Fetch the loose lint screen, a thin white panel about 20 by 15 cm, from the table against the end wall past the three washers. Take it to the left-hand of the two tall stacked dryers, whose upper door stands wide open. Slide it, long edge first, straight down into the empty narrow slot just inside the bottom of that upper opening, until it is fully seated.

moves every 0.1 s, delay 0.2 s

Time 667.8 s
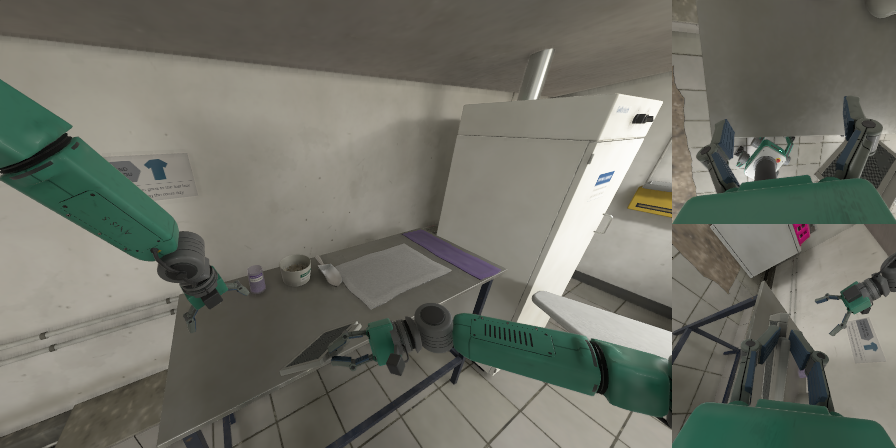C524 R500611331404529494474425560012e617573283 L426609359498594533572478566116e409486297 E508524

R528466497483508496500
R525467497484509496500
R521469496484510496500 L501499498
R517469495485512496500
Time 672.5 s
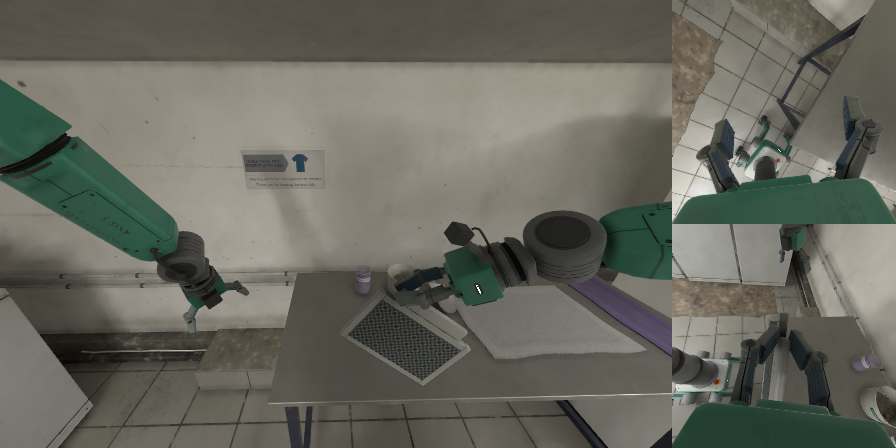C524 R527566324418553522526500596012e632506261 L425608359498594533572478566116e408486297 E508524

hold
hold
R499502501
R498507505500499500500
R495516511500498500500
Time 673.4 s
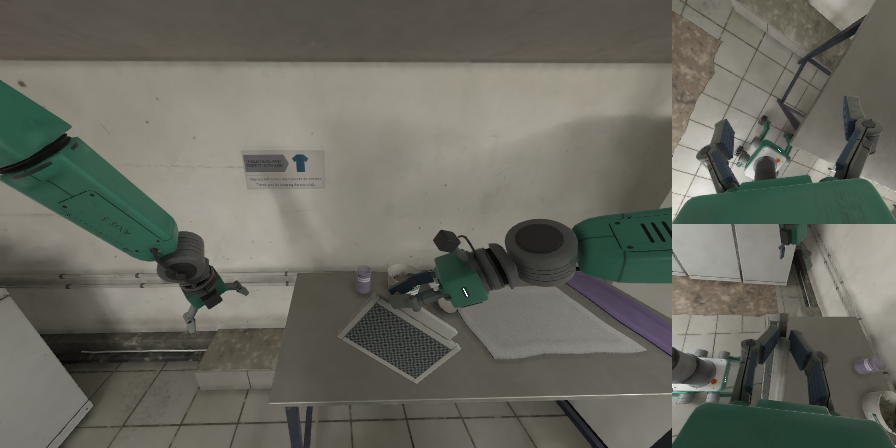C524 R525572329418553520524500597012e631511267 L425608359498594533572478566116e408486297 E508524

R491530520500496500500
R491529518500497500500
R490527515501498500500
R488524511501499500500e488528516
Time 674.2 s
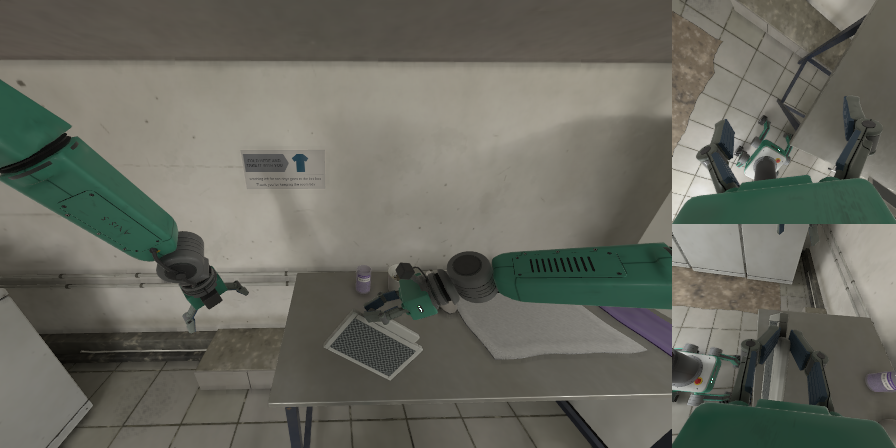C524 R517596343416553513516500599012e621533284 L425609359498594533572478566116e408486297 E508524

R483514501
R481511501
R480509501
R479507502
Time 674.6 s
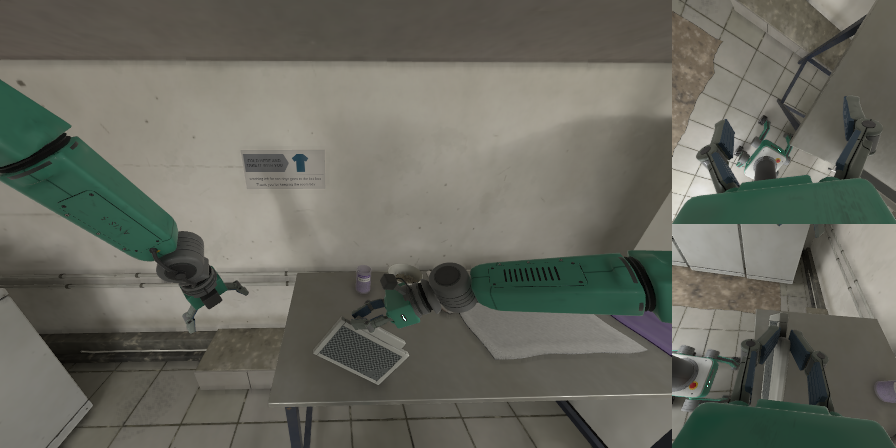C524 R510603345416553513516500599012e615538288 L425609359498594533572478566116e408486296 E508524

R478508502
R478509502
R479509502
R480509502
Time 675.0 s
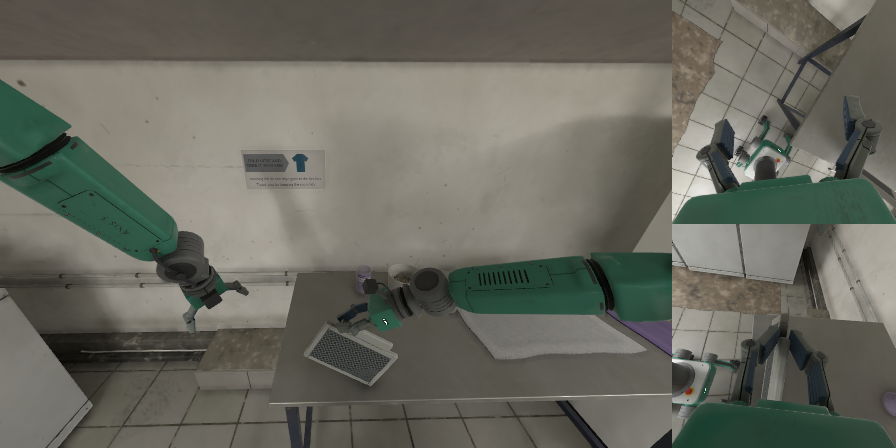C524 R501607346416553513516500599012e608540293 L425608359498594533572478566116e408486297 E508524

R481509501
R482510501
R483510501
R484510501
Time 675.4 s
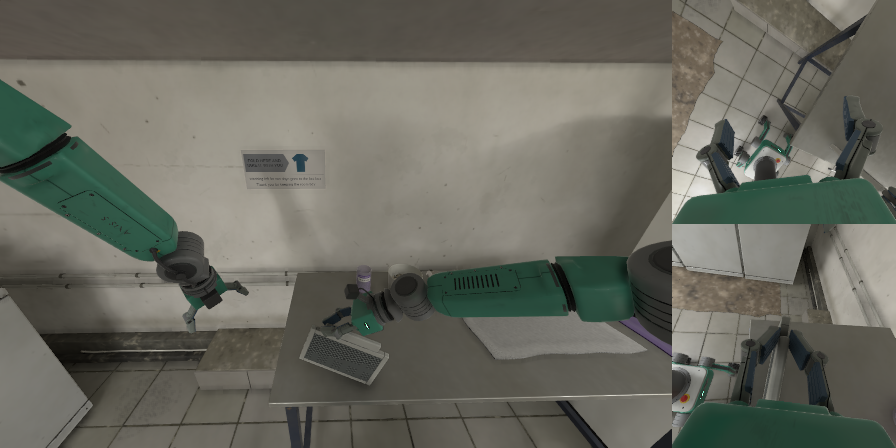C524 R493612347417554513516500599012e600544296 L425609359498594533572478566116e408486297 E508524

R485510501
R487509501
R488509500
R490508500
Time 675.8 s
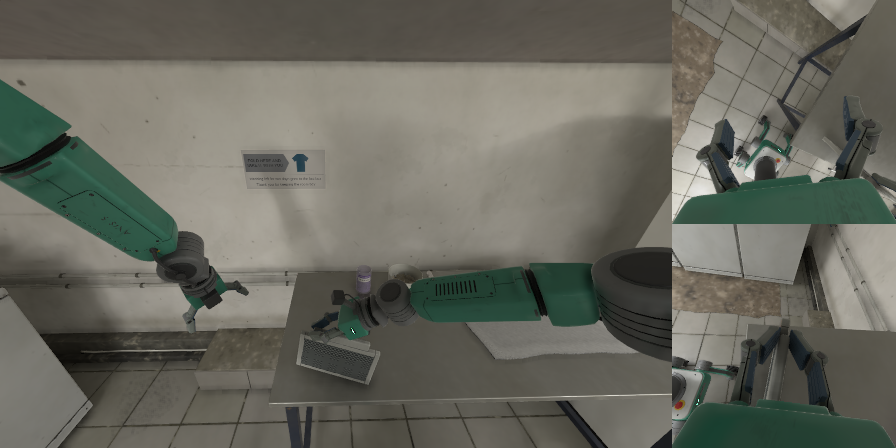C524 R486617348417554513516500599012e593548298 L426609359498594533572478566116e409486296 E508524

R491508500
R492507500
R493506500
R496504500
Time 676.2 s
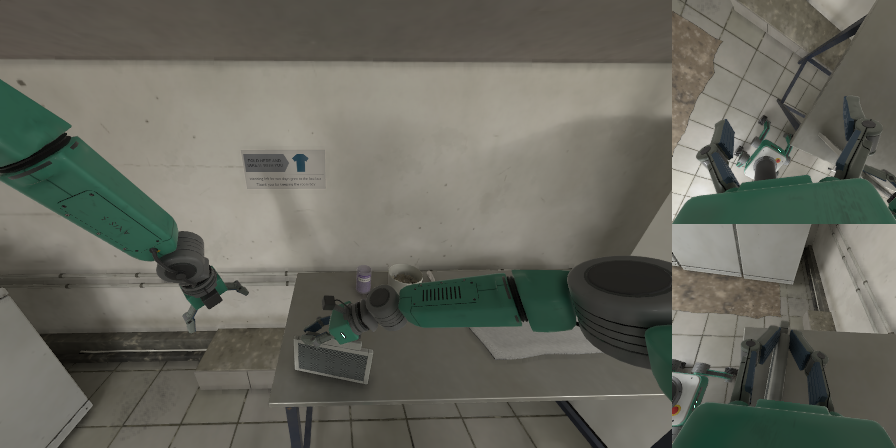C524 R481621349417554513516500599012e589551299 L426609359498594533572478566116e409486296 E508524

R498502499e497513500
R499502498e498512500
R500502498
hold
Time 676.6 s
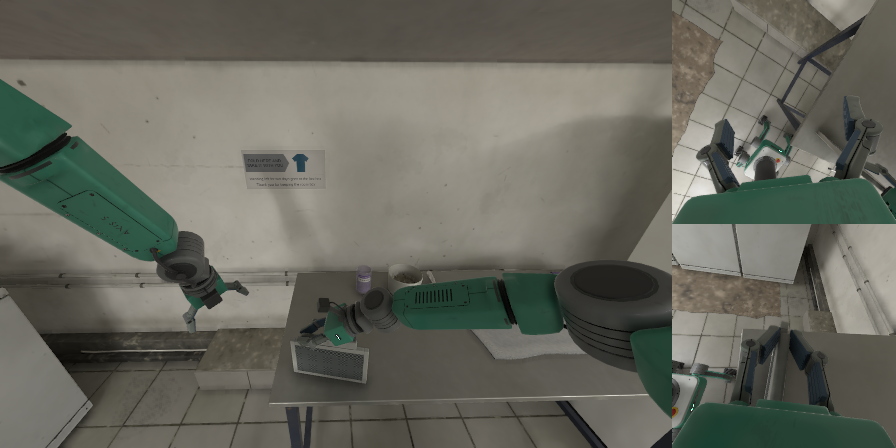C524 R479623350417554513516500599012e586553300 L426609359498594533572478566116e409486297 E508524

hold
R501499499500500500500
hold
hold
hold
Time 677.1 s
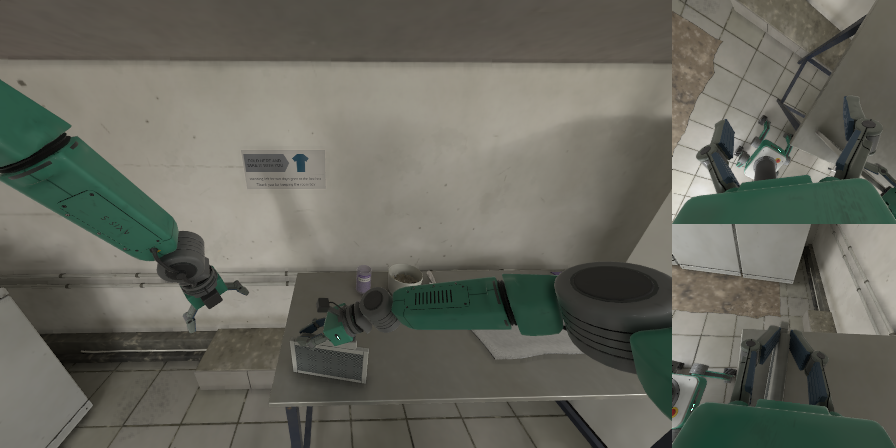C524 R479623350417554513516500599012e586553300 L426608359498594533572478566116e409486297 E508524

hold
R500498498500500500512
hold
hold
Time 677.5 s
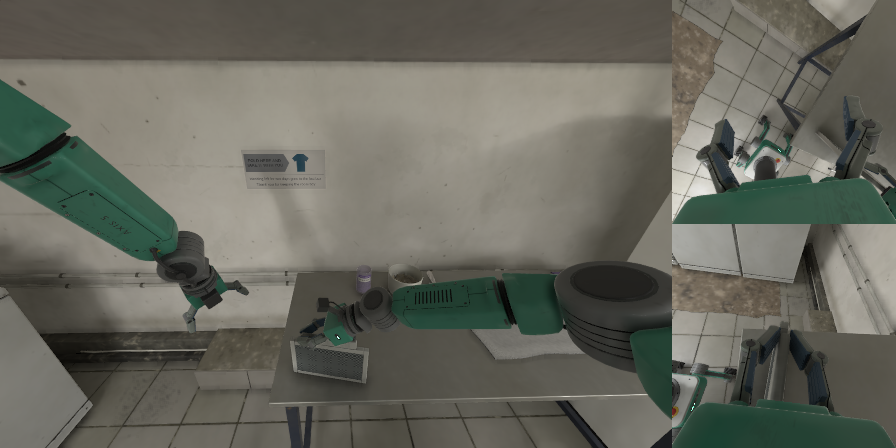C524 R479623350417554513516500599012e586553300 L426608359498594533572478566116e409486297 E508524

hold
hold
hold
R502499499
R503500499501500501500
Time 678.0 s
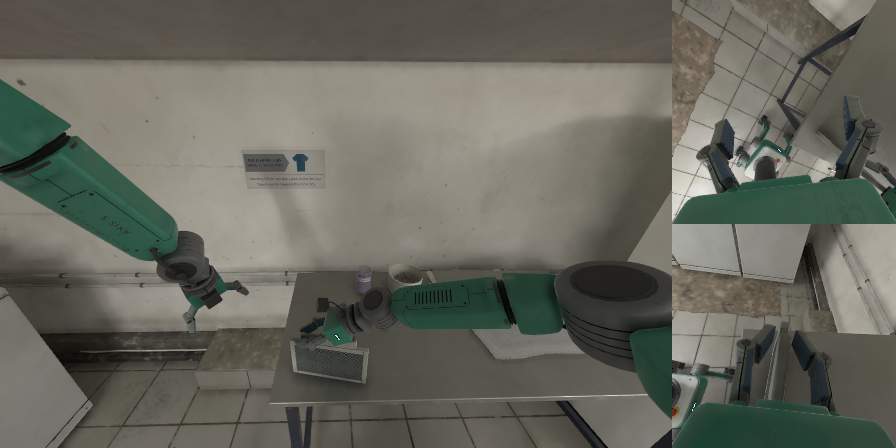C524 R479623350417554513516500599025e586553300 L426608359498594533572478566116e409486296 E508524

R505501498501500502500
R509501498
R513501499
R514501500500501501500
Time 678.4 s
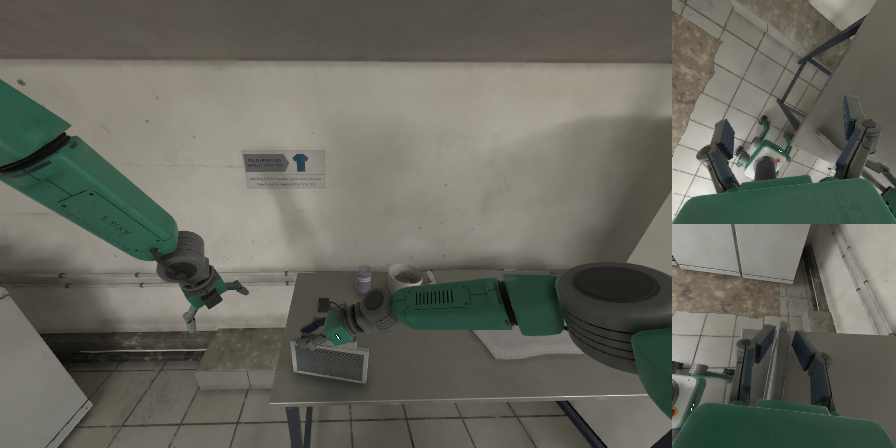C524 R479622350417554514516499599025e587554299 L426608359498594533572478566116e409486297 E508524

R512500499
R509500498500501502500
R506500499
R504500499
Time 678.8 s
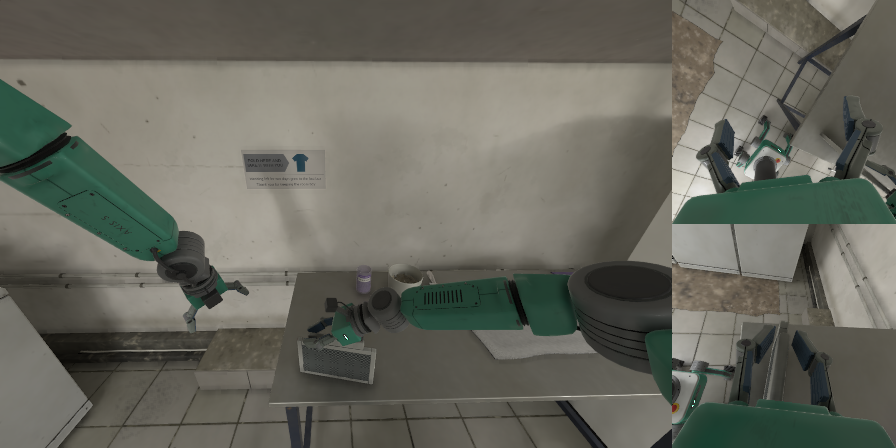C524 R484623350417555514517500599025e590553299 L426608359498594533572478566116e409486297 E508524

hold
R502500499500500501475
hold
hold
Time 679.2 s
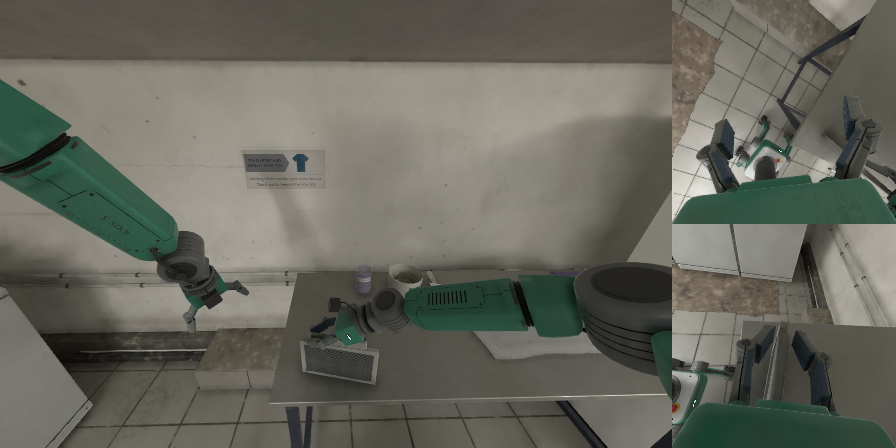C524 R485623350417554515518500598025e592553298 L426608359498594533572478566116e409486297 E508524

hold
hold
hold
hold
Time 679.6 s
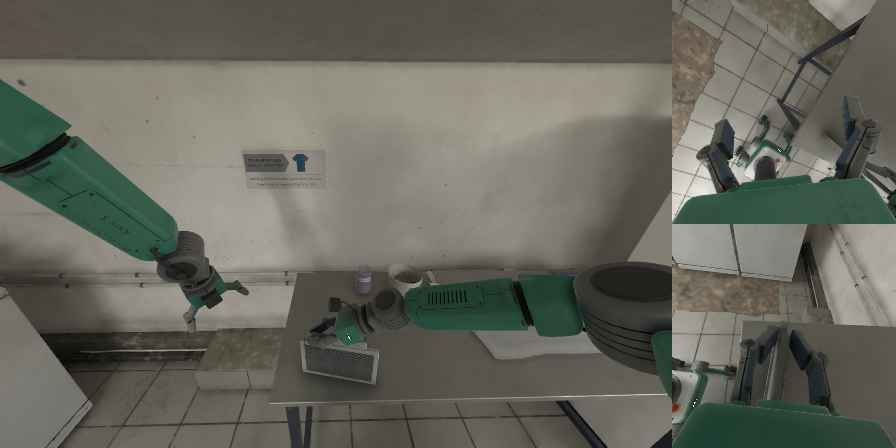C524 R485623350417554515518500598013e592553298 L426608359498594533572478566116e409486297 E508524

hold
R502496498
R502490498
R502479498
R503469496
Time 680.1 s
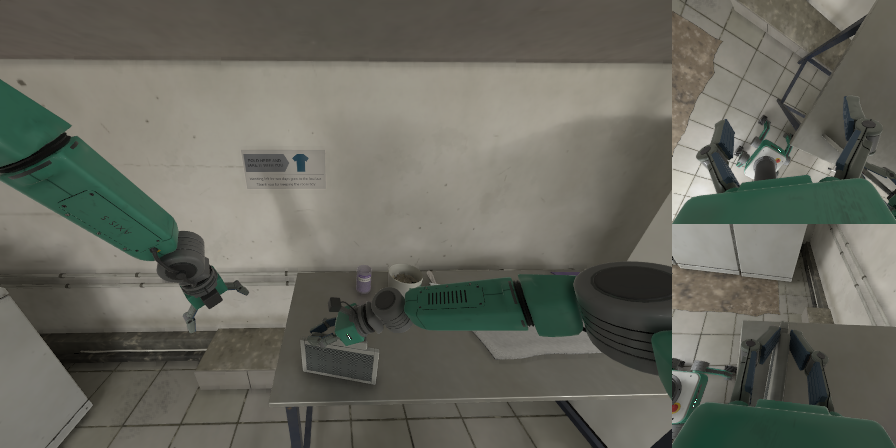C524 R486622350417554515517500598012e592553298 L426608359498594533572478566116e409486297 E508524

R508461491500499500500
R514458484
R521456478
R526456474500498500500
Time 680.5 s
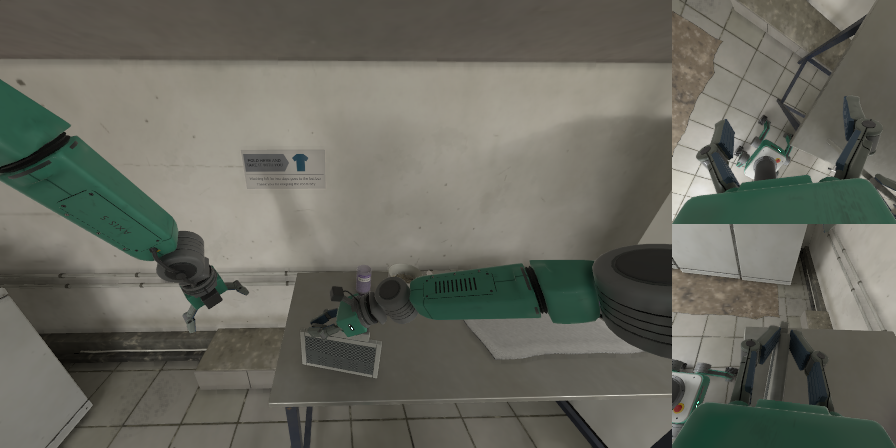C524 R487612348417553515517500598012e595544297 L426608359498594533572478566116e409486296 E508524

R529457471
R530460469500498500500e533471478
R532464466500498500500
R534468465
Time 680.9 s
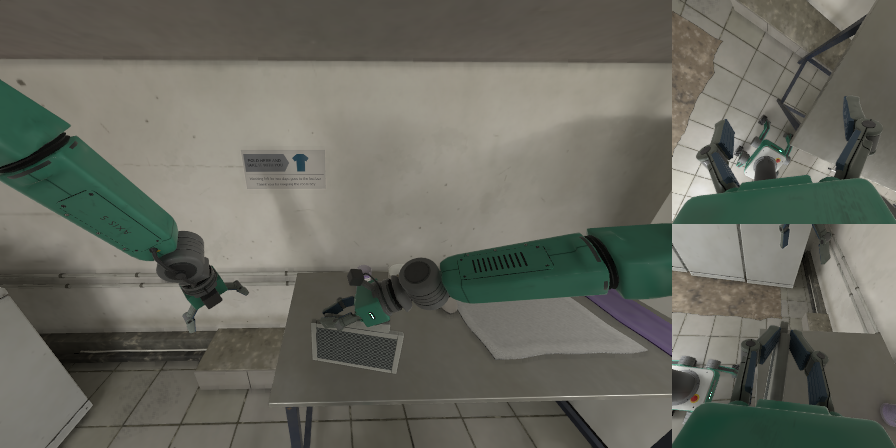C524 R496595339416553514516500599012e607528291 L426608359498594533572478566116e409486296 E508524

R534474465500498500500
R531479468499497500500
R524486475
R516492484
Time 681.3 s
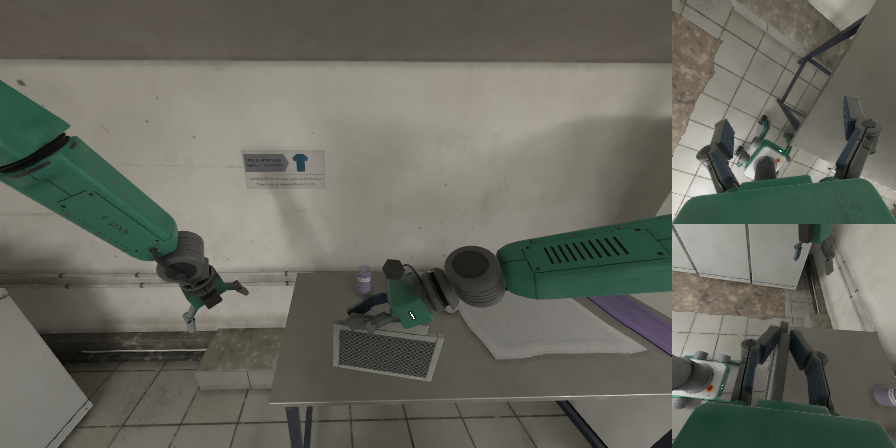C524 R509582326416553512514500599012e621517279 L426608359498594533572478566116e408486296 E508524

R507497492
R502498497
hold
hold
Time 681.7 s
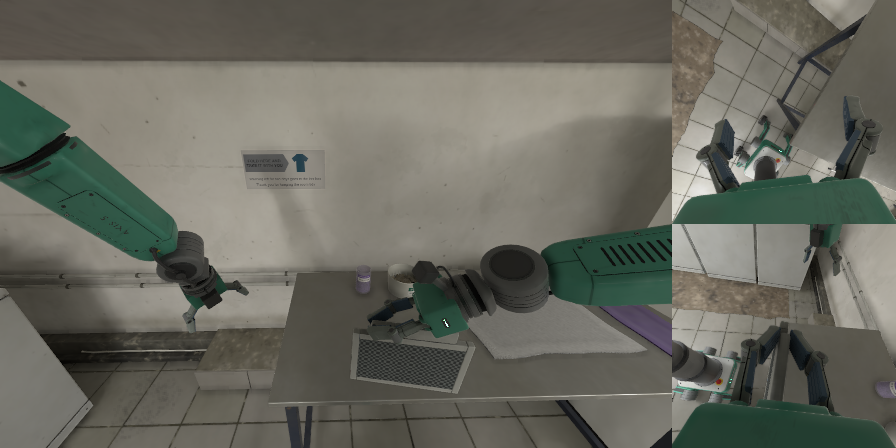C524 R515579319416553510512501599012e627515272 L425608359498594533572478566116e408486297 E508524

R497501501
R493506505501500499500
R485513511
R479519517500501499500
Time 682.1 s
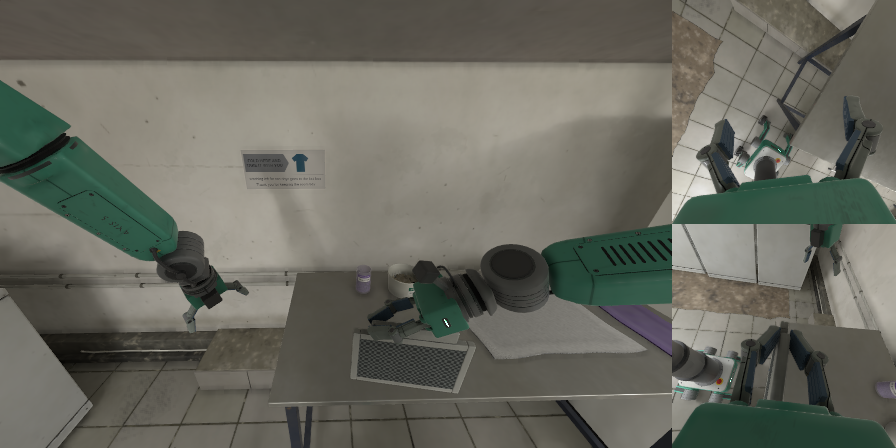C524 R515579319416553510512501599012e627515273 L425608359498594533572478566116e408486297 E508524

R474523521
R473525523
R472526523501501499500
R472526523
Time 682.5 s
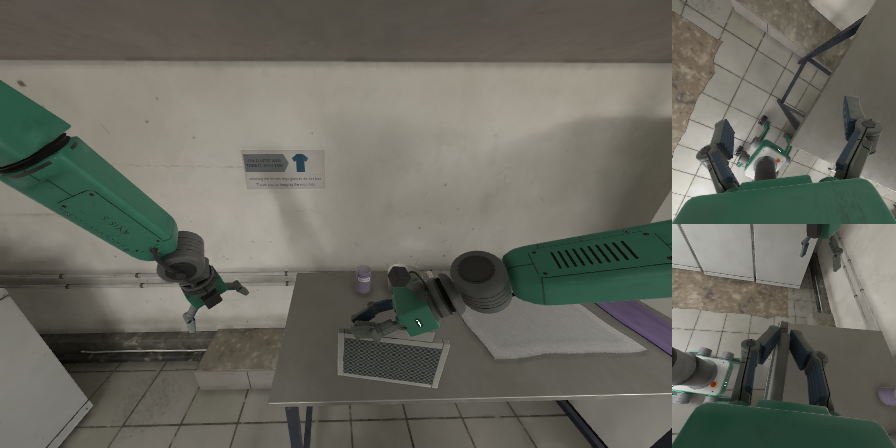C524 R508586326416554510513501599012e619519281 L425608359498594533572478566116e408486297 E508524

R472526523501502499500
R472526523
R473526523e468531518
R476526521e470532515
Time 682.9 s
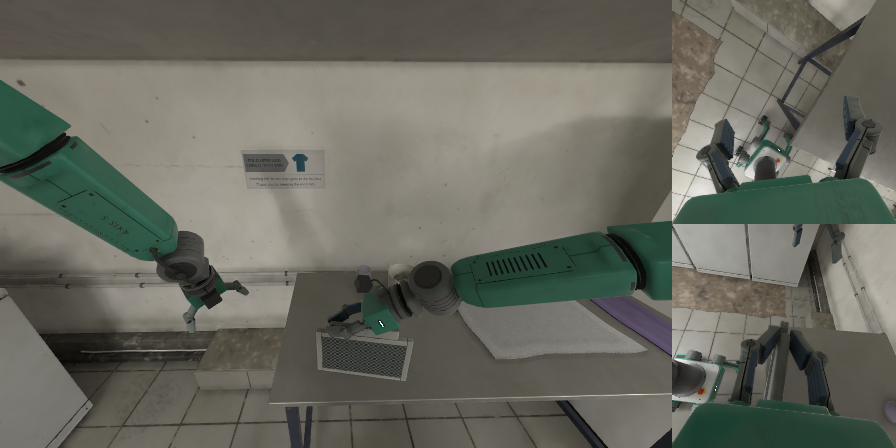C524 R496598336417554511513500599012e606529291 L425608359498594533572478566116e408486297 E508524

R483526518500502499500e476531511
R489526514e482528507
R496526510e487527505
R500526507e490527503
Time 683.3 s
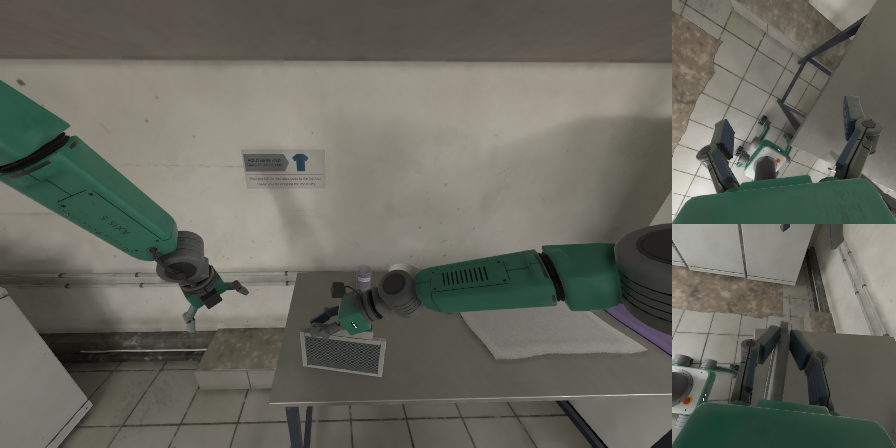C524 R486609345417555512514500599012e595540297 L426608359498594533572478566116e408486296 E508524

R502520504e494521501
R501513501e496515500
R501506499501500500500e498511500
R501504498500500500516e496507501
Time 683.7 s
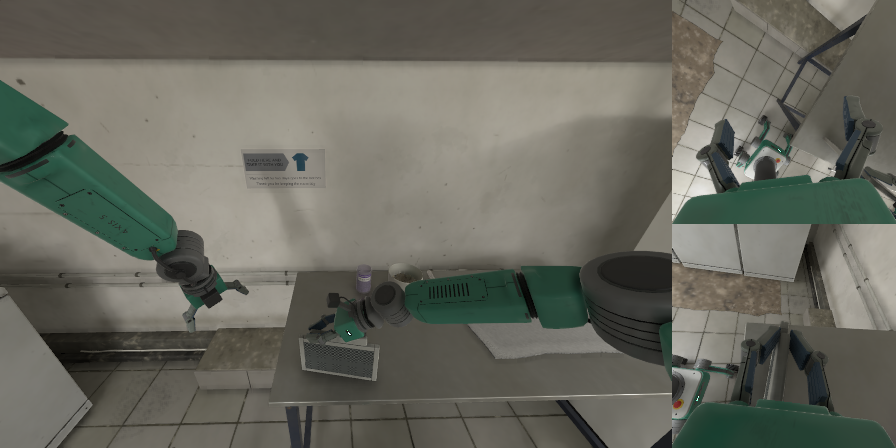C524 R485620349418555513515500599012e592550298 L426608358498594533572478566116e408486296 E508524

hold
hold
R501499498
hold
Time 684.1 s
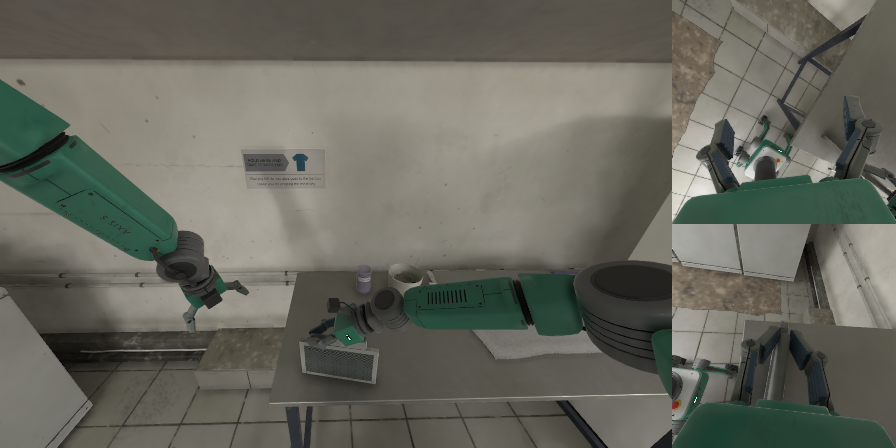C524 R485622349417555513515500599013e591552298 L426608359498594533572478566116e408486296 E508524

hold
R501498499
hold
hold
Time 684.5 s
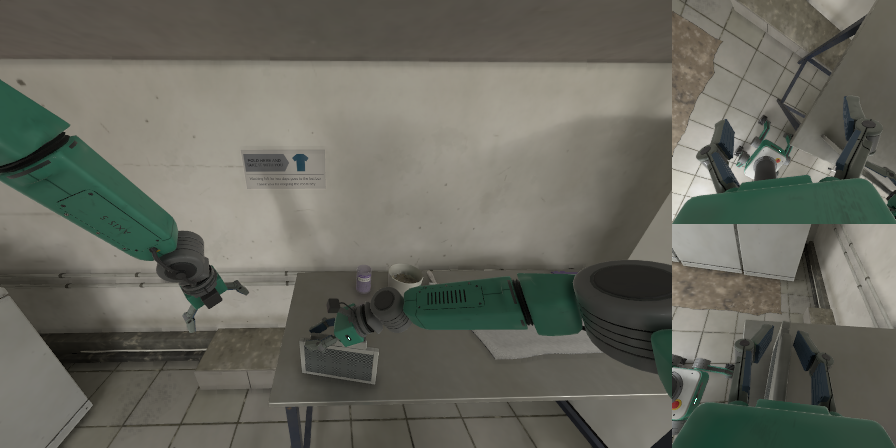C524 R485623349418555513515500599029e591552298 L426608359498594533572478566116e408486296 E508524

hold
hold
hold
R502498499
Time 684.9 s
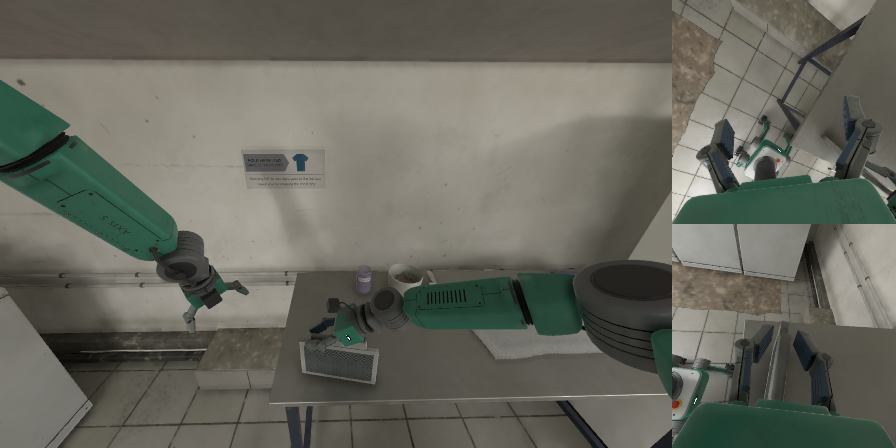C524 R485622349418555513515500599029e591552298 L426608359498594533572478566116e408486296 E508524

hold
hold
hold
hold
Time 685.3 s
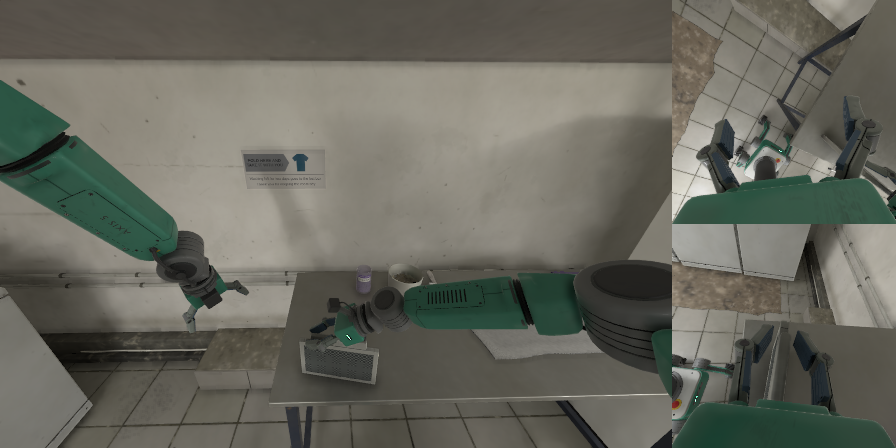C524 R485622349418555513515500599029e591552298 L426608359498594533572478566116e408486296 E508524

R503498498
R505499498
R508499497501500501500
R511499497501500502500
R513499497500500502500
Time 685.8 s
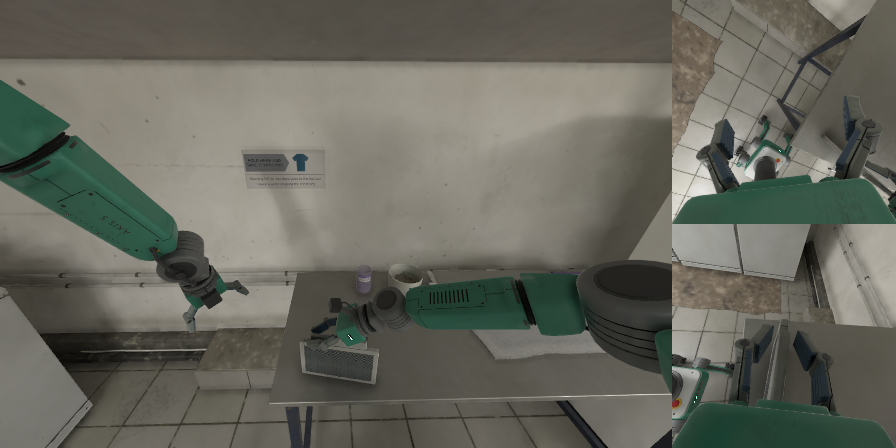C524 R486622349418555513515500599029e592552298 L426608359498594533572478566116e409486296 E508524

R513500497
R509500497
R506500498500500501500
hold
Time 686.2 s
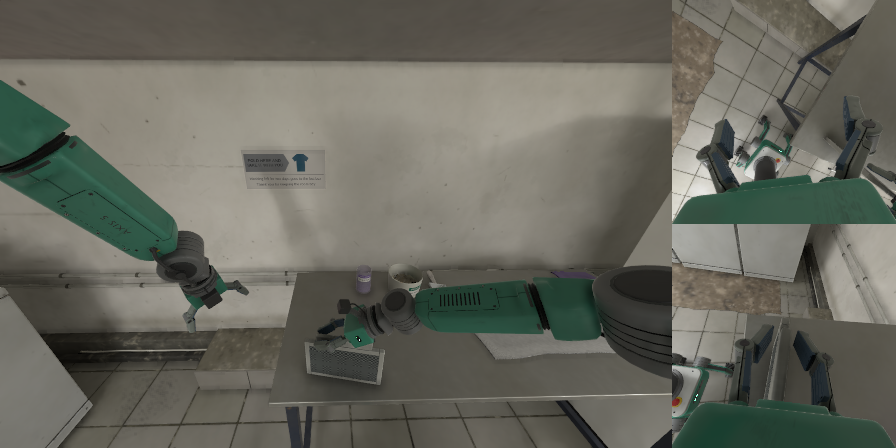C524 R491622348417554513516500599029e597553297 L426608359498594533572478566116e408486296 E508524

hold
R502500498500500501471
hold
hold
R501500499
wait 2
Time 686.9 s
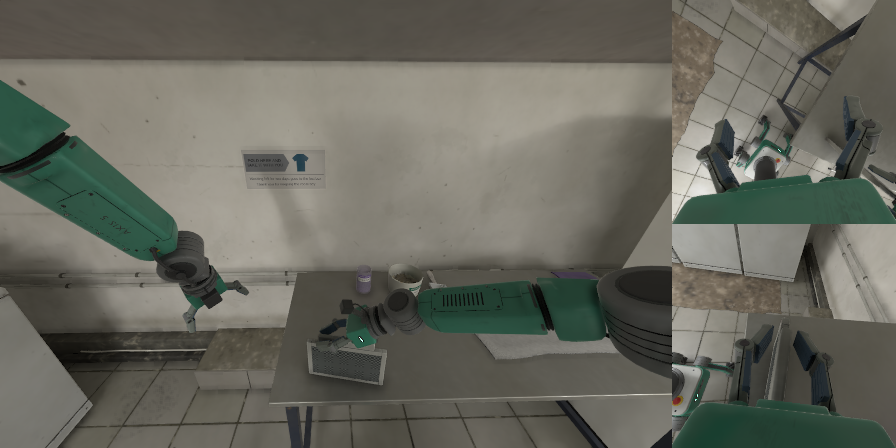C524 R492622348417554513515500599028e598553297 L426608359498594533572478566116e408486296 E508524

hold
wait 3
R501496499
R501491499
R501481498501500501500
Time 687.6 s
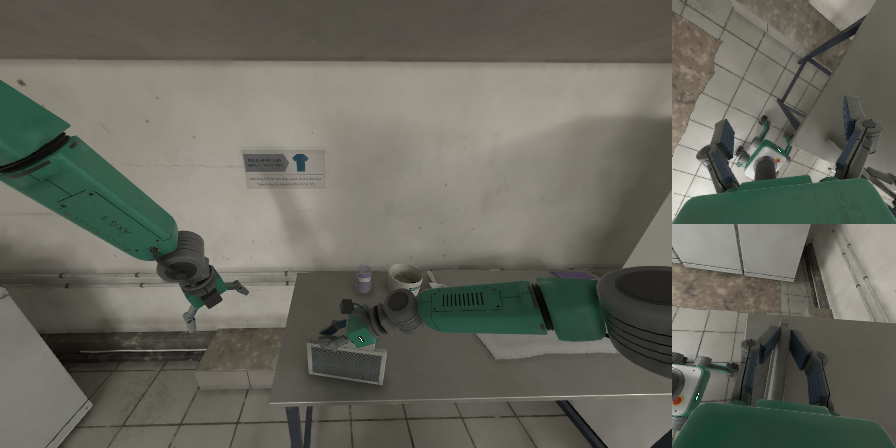C524 R492622348417554513515500599012e598553297 L426608359498594533572478566116e408486297 E508524

R503473497
R506464492500499500500
R511460487
R516456481
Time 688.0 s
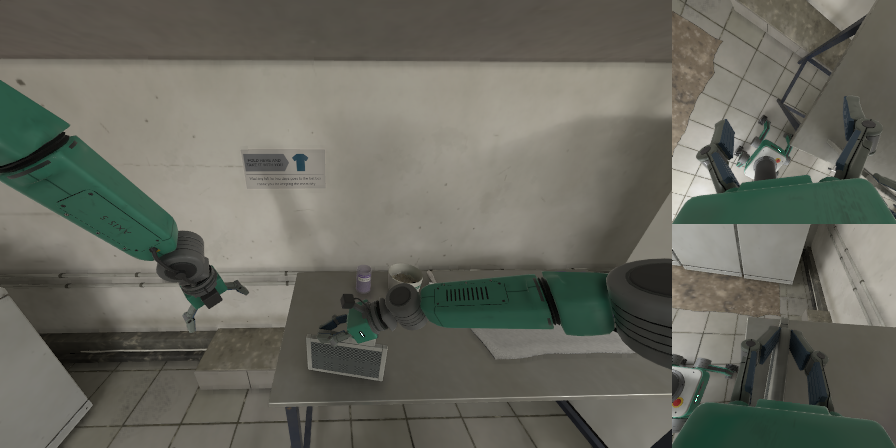C524 R492616348416553514516499599012e599549296 L426608359498594533572478566116e408486296 E508524

R520456476500499500500
R523457472
R525459470
R528462467500498500500e530474476
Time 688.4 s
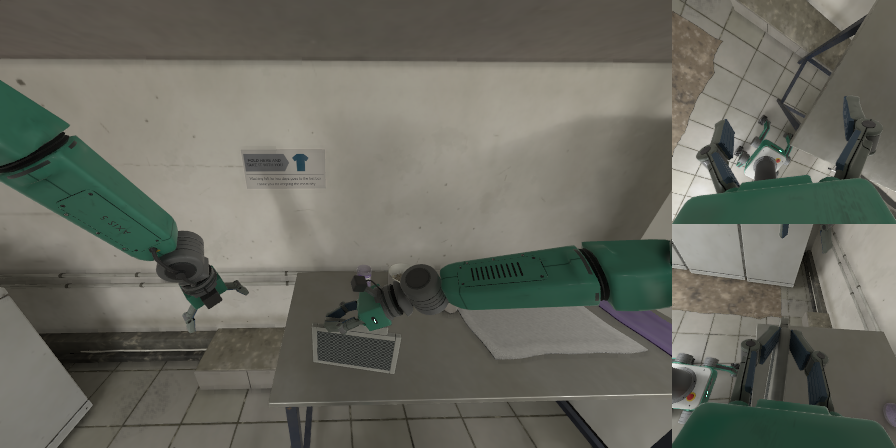C524 R497600341416553513515500599012e607533292 L426608359498594533572478566116e408486296 E508524

R529466466
R529473466500498500500
R526479468499498500500
R520487476
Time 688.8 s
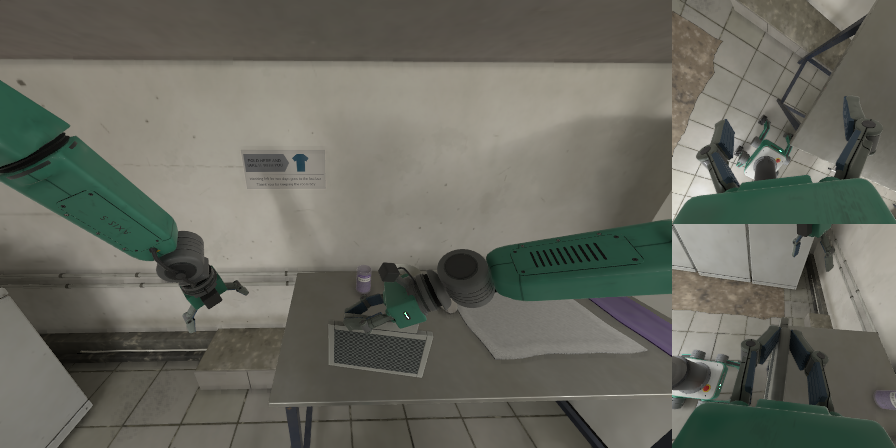C524 R508585329416553512514499599012e620521281 L426608359498594533572478566116e408486296 E508524

R513491485
R506496493
hold
hold
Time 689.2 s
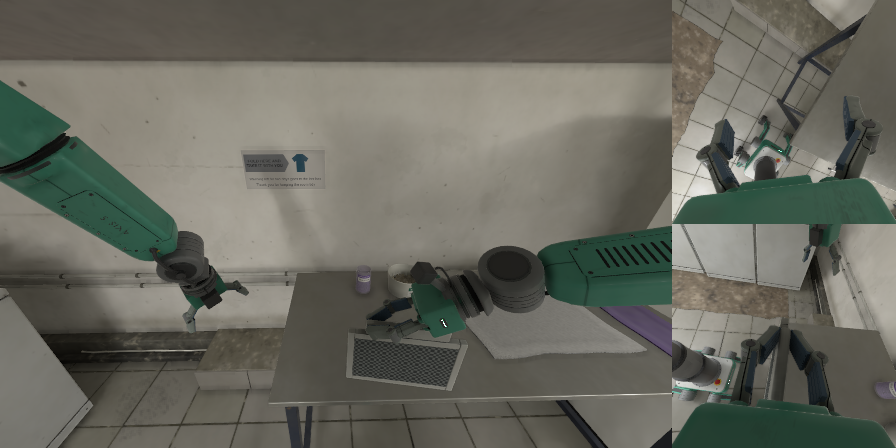C524 R516579319415552510512500599012e627516273 L425608359498594533572478566116e408486297 E508524

hold
hold
hold
hold
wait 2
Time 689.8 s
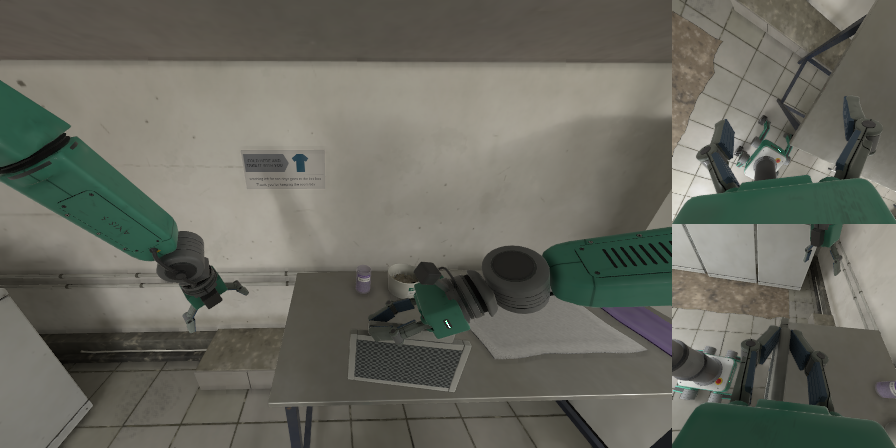C524 R516579319416553510512500599012e628515272 L425608359498594533572478566116e408486297 E508524

E507499
R500499498 E529495
E561490
E597484
E626480
E643477
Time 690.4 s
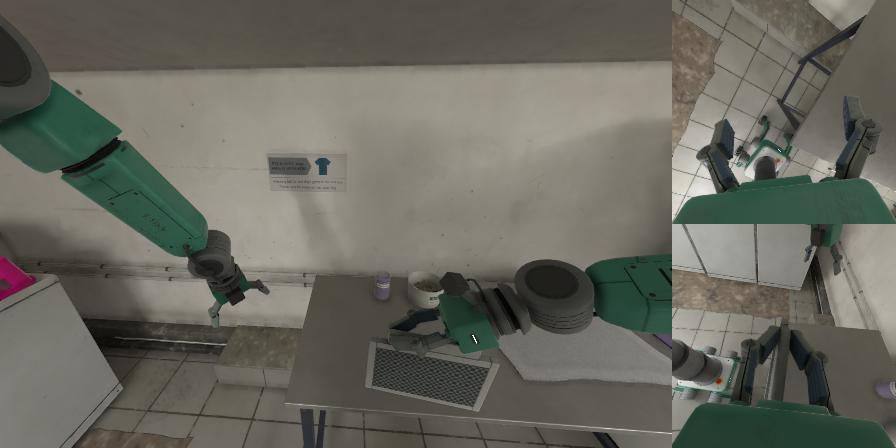C523 R528580315418553521525500597012e633516254 L444609367503594533580478556116e418487308 E515523

E647476
R499498499 E637477
E614481
E579487
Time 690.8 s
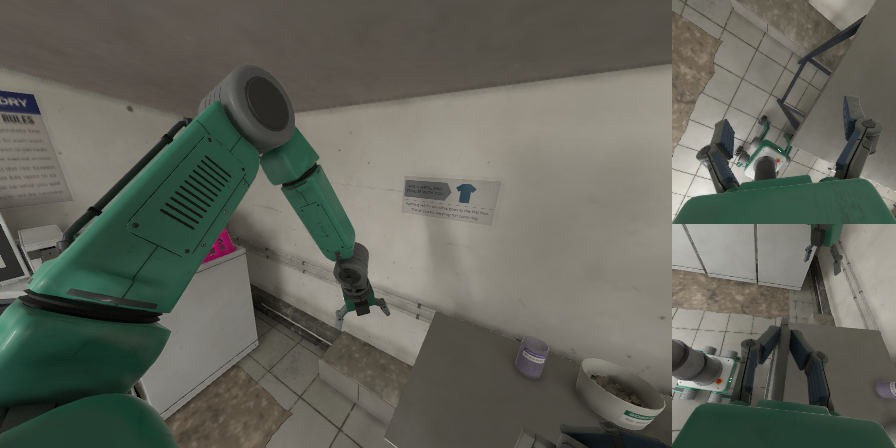C517 R572582284442553563574500568012e626518176 L529611374520594526598478503116e475489338 E548517

hold
hold
hold
hold
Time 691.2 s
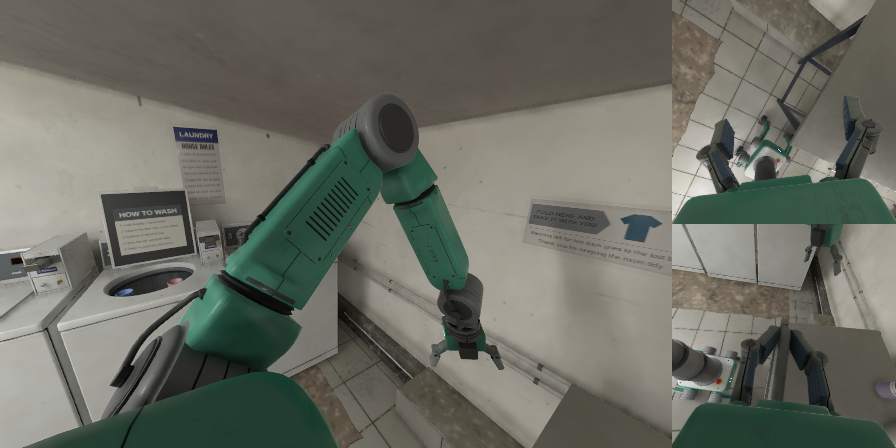C514 R586583257466553578592500540012e603520137 L576612355528594518593478471116e513490339 E567514

hold
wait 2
B499500502
B497501507
B494502515
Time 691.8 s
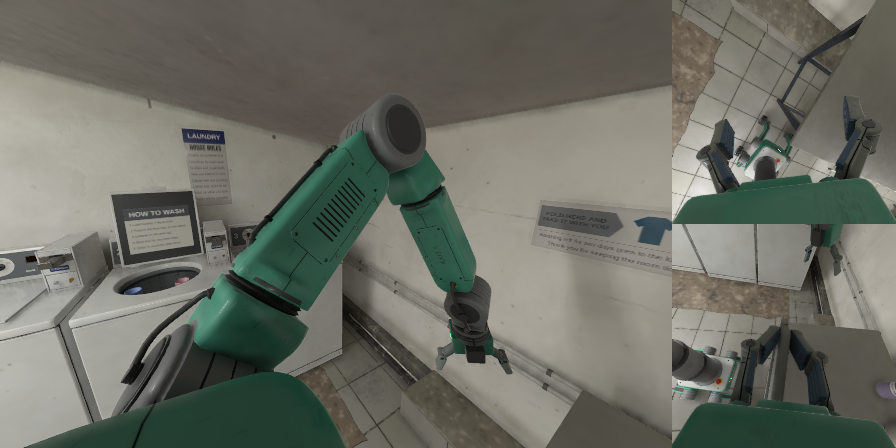C514 R587583256467553578592500538012e601520136 L577613354528594518593478470116e515490339 E568514

B491504523
B488505532
B485505540
B481506547
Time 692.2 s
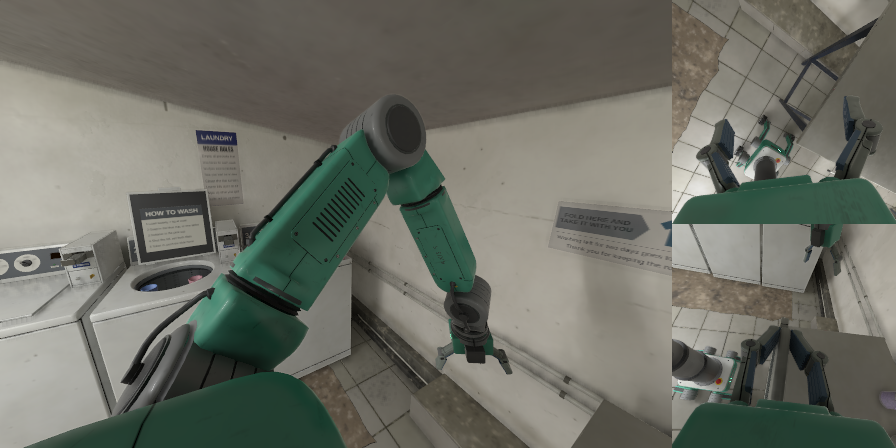C514 R587583256467552579592501539012e600520135 L577612355528594518593478470116e516490339 E568514

B478507554
B476508560
B474508566
B471508572
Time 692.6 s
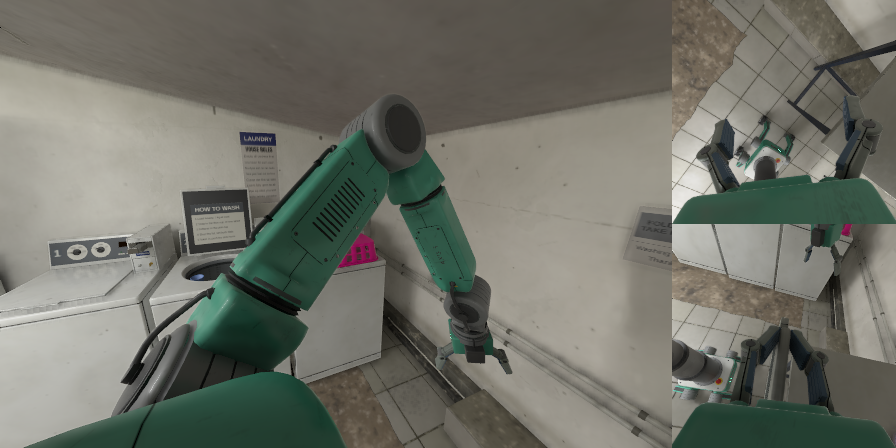C514 R587583256467552578592501539012e600520134 L577612354528594518593478470116e518490339 E568514

B469509577
B468509581
B467510583
B466510586
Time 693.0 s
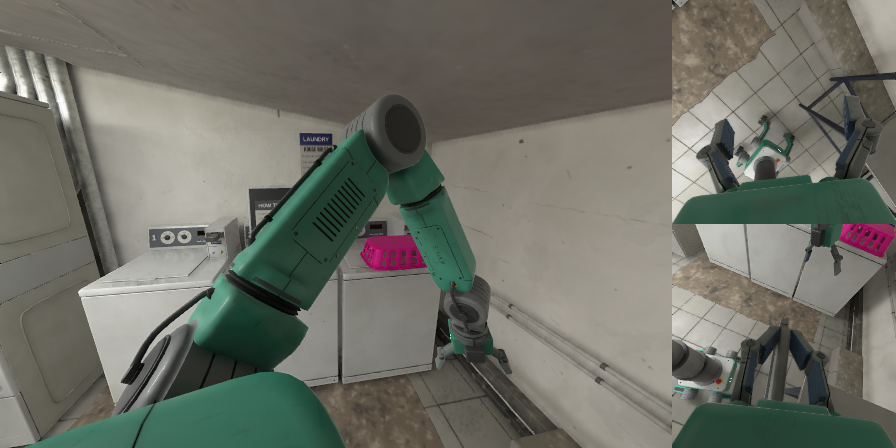C514 R587583256467553578592501539012e600519132 L577613354528594518593478470116e519490338 E568514

B465510588
B465510589
B465510588
B465510588
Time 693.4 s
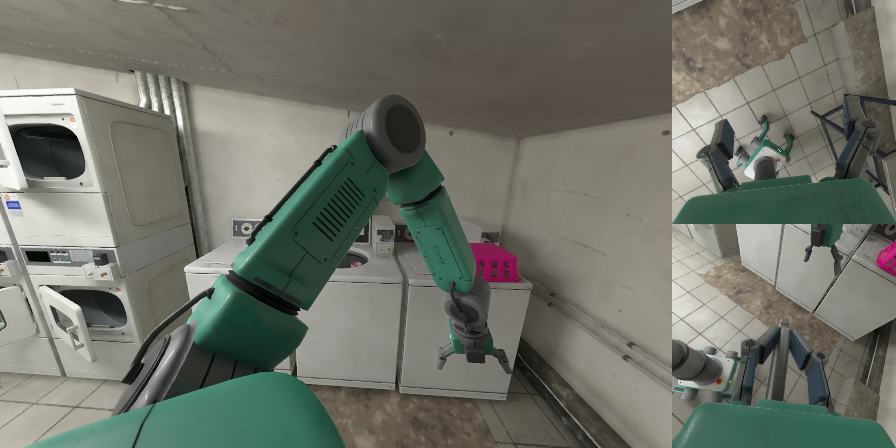C514 R587583256467553578592501539012e600519132 L577613354528594518593478470116e520490338 E568514

B465509586
B466509584
B468509580
B470509577
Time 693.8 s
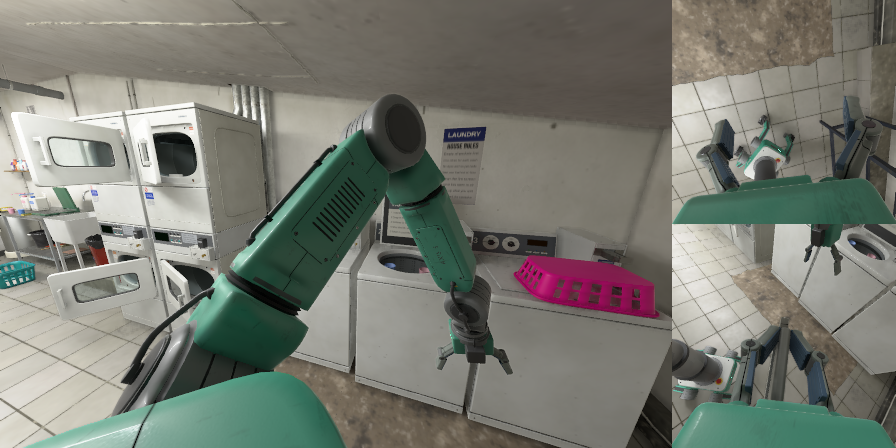C514 R587583256467553578592501539012e601520131 L577613354528594518593478470116e520490337 E568514

B472509573
B474508567
B476508561
B478507554
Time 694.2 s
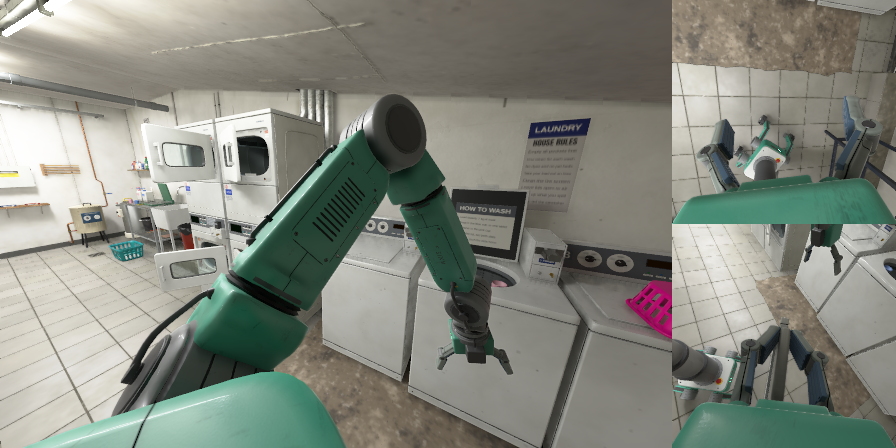C514 R587583256467553578592500539012e601520132 L577613354528594518593478470116e519490338 E568514

B481506547
B484505540
B488504533
B491503525
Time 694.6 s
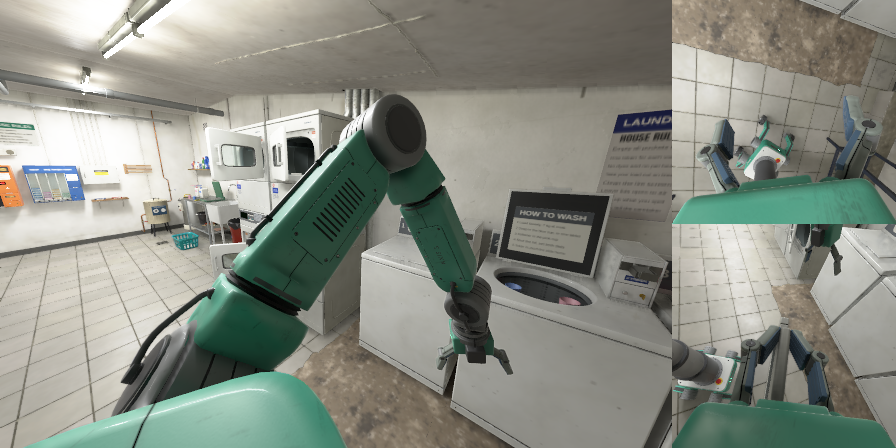C514 R587583256467553578592500538012e602520133 L577613354528594518593478470116e518490338 E568514

B494502516
B497501507
hold
hold
